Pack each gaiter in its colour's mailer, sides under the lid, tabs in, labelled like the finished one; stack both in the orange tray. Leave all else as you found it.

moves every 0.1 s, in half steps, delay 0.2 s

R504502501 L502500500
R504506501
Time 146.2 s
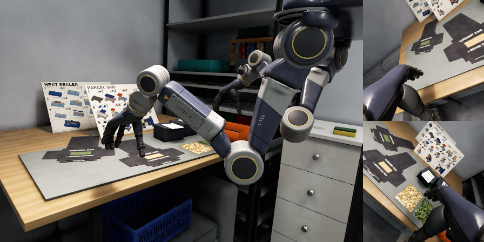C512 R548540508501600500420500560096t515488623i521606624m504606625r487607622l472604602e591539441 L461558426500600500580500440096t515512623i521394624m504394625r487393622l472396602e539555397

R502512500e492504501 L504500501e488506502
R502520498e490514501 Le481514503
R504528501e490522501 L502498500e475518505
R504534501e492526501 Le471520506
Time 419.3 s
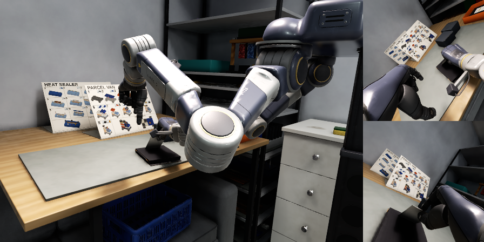C512 R478568493466571562474429566000t515540623i517552625m506544566r490542558l479541553e569550486 L465535441495599516529517406050t515498624i515409625m506457574r490460566l479461559e514530356

R510528485500498498500
R508528489
R505528491500498498500
R505526493
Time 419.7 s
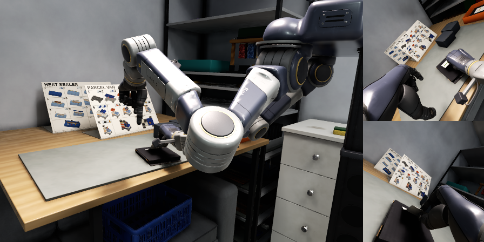C512 R480574490466570563472429565000t515540623i517552625m506544566r490542558l479541553e570551484 L465535441495599516529517406050t515498624i515409625m506457574r490460566l479461559e514530356

R505520495500498500500
R505514497
R504510499t501503500
R502506502491496491500t500501500i500499500
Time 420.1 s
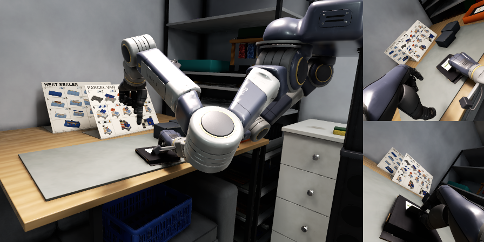C512 R481579488466570562471429564000t515540623i517552625m506544566r490542558l479541553e571551482 L465535441495599516529517406050t515498624i515409625m506457574r490460566l479461559e514530356

R499500508480492481500t500499500i500501500
R496496512474492480500t500498500i500502500
R496496514472496484500t500500499i500499500
R496498514470500484500t500499500i500501500
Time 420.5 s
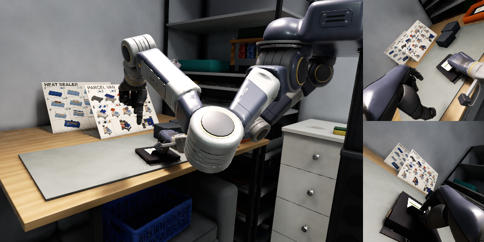C512 R480579489472581552461441571000t515539623i517553625m506544566r490542558l479541553e572553486 L465535441495599516529517406050t515498624i515409625m506457574r490460566l479461559e514530356

R496496512472500484500t500498500i500502500
R497498510472500486500t500489501i499512500m500500502r500500502l500500502
R494500511472500486500t500493501i499505500m500499503r500499504l500498503
R494502513472500484500t500485500i498511500m500498504r500499505
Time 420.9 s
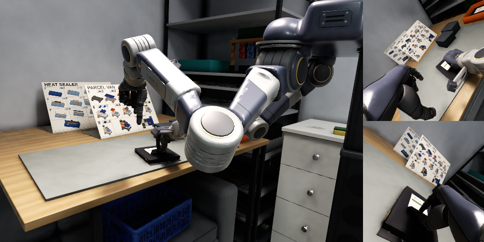C512 R479579491482593533455463581000t515536623i516556625m506544567r490542559l478541554e571551488 L465535441495599516529517406050t515498624i515409625m506457574r490460566l479461559e514530356

R496504514472500484500t500491500i499503500m500499504r500499504l501498503
R498506512470500486500t501486500i500507500m500500502r500499503
R499506508470500486500t500489500m500500502r500500502
R499506506472500484500i500504500m500501502r500500502l500500502
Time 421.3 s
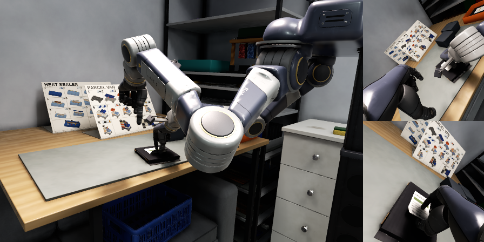C512 R478580493494599511452488587014t515524624i515565625m507542571r490540564l479539557e568548490 L465535441495599516529517406050t515498624i515409625m506457574r490460566l479461559e514530356

R499506506474500484500t500492500i500505500
R502506500481500491500i499505500
R507506495t500493500i499509501m500501501
R507506493500500500500t500500501i500509501
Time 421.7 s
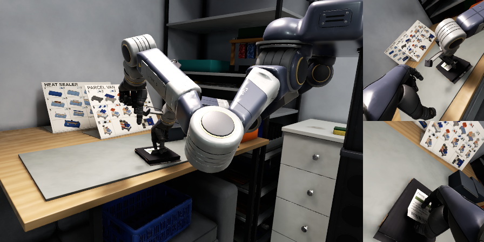C512 R478580493504600492452509587025t515515624i515568624m507543573r490540566l478539559e565544491 L465535441495599516529517406050t515498624i515409625m506457574r490460566l479461559e514530356

R507508495i500511501
R507508495502500500500t500504501i500511501
R507508495502500500500t500501500i500512500
R507508495502500500500t500499500i500513500
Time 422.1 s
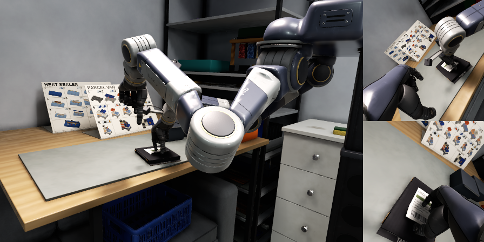C512 R479580491504600492452508587029t515515625i515575625m507544574r490540566l478539559e565545490 L465535441495599516529517406050t515498624i515409625m506457574r490460566l479461559e514530356

R507510495502500500500t500499500
R506508497502500500500t500496500i500512500
R506508497t500497500
R506508497t500495500i500511500
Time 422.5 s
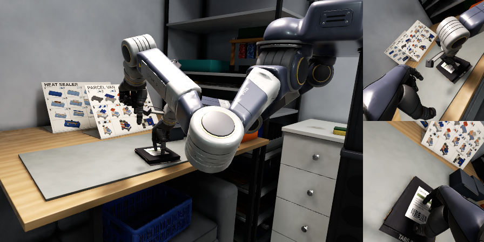C512 R479580490503600494452507587035t515514625i515583625m507544574r490540566l478539559e566546490 L465535441495599516529517406050t515498624i515409625m506457574r490460566l479461559e514530356

R506508499502500500500
R504500501504500501500t500497500i500508499
R502488502508502503500i500504499
R484486516507502505500i500496500
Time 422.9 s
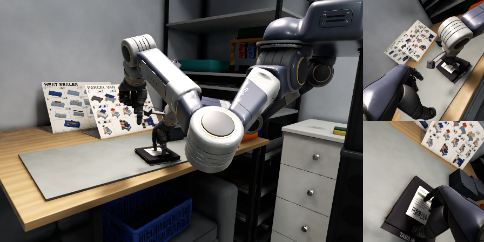C512 R480580489503600496451505587044t515509625i515593625m507544574r490540566l478539559e566546490 L465535441495599516529517406050t515498624i515409625m506457574r490460566l479461559e514530356

R462494529506500503500i500492501
R462504523
R477514505502500502500i500496501
R492516497i500498500
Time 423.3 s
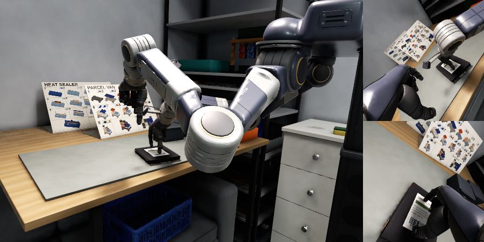C512 R473578494501600500452501588042t515508625i515587625m507544574r490540566l478539559e562541489 L465535441495599516529517406050t515498624i515409625m506457574r490460566l479461559e514530356

R501512496
R502508498
Rt500501500i500498500
R504498501t501505500i501495500m500500498r500500498l501501498
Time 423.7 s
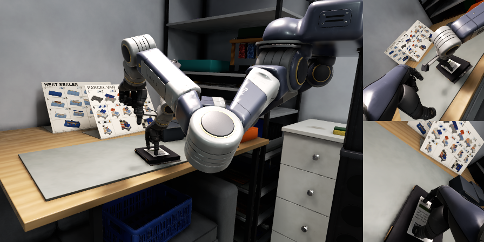C512 R472580493500600500452500588041t515509625i515585625m507544574r490540566l478539559e562540489 L465535441495599516529517406050t515498624i515409625m506457574r490460566l479461559e514530356

R506488501m500500497r500500497
R517484508t500498500i500502500m500500501r500500501l500500501
R536490517t500496500i499504500r500500502
R545498522r500500502
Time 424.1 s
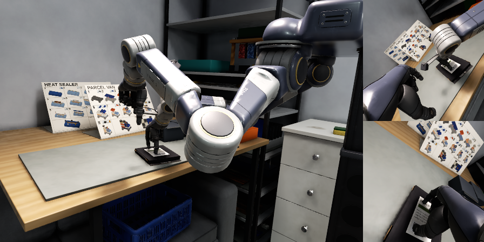C512 R473578494500600500452500588035t515512625i516582626m507544572r490540564l479539558e562541490 L465535441495599516529517406050t515498624i515409625m506457574r490460566l479461559e514530356

R545504524
R530512516
R511516506
R502514500
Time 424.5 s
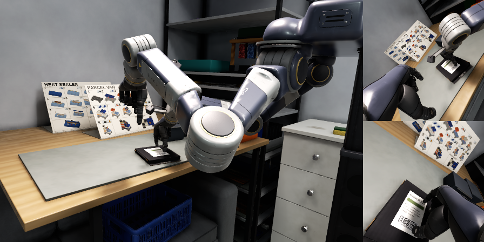C512 R481579498500600500452500588041t515508625i515585626m507544575r490540566l478539560e569549493 L465535441495599516529517406050t515498624i515409625m506457574r490460566l479461559e514530356

R502512498
hold
hold
R502496500e493492507
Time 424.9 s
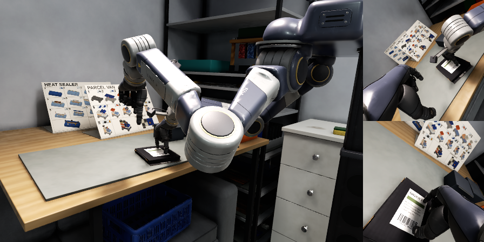C512 R481580498500600500452500588041t515509625i515585626m507544575r490540566l478539560e569549493 L465535441495599516529517406050t515498624i515409625m506457574r490460566l479461559e514530356

R502480500
R494452497
R487434490
R491450491
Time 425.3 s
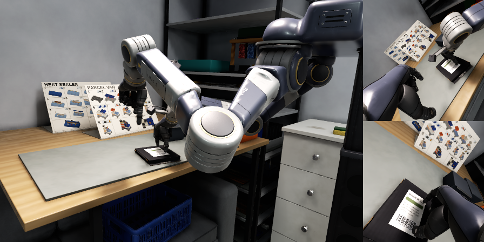C512 R480575498500600500452500588041t515508625i515585626m507544575r490540566l478539560e567547494 L465535441495599516529517406050t515498624i515409625m506457574r490460566l479461559e514530356

R498482498
hold
hold
hold
